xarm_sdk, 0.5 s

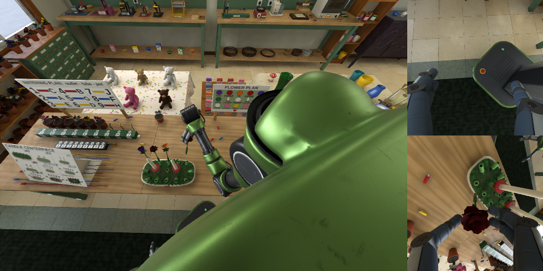R 477 -269 1104, 4 35 -94, -24 91 33, 46, tips 0 -32 145, 12 31 146, -12 32 146. L 160 231 706, 30 -34 -89, -78 -62 -3, 126, tips 0 75 145, 12 -74 147, -12 -74 147. Base. Head -42 57. Camera 109 -54 1810, 39 -36 -85, -67 -75 1
right.set_servo_cartesian([476.8, -269.0, 1103.6, 160.4, 7.0, -167.8])
right.set_gripper_position(309)
right.move_thumb(0.0, -31.5, 144.9)
right.move_index(11.5, 31.1, 146.4)
right.move_middle(-11.5, 31.6, 146.2)
left.set_servo_cartesian([159.6, 230.8, 705.5, -178.3, -27.1, -52.5])
left.set_gripper_position(850)
left.move_thumb(0.0, 75.2, 145.4)
left.move_index(11.5, -74.1, 146.5)
left.move_middle(-11.5, -74.1, 146.5)
base.move(0.0, 0.0, 0.0)
head.move(-41.8, 57.3)

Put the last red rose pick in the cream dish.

right.set_servo_cartesian([500.8, -205.1, 1068.9, 158.7, 8.0, -156.9])
right.set_gripper_position(208)
right.move_thumb(0.0, -23.8, 143.4)
right.move_index(11.5, 24.2, 145.4)
right.move_middle(-11.5, 25.1, 145.1)
left.set_servo_cartesian([159.6, 230.6, 705.6, -178.3, -27.2, -52.5])
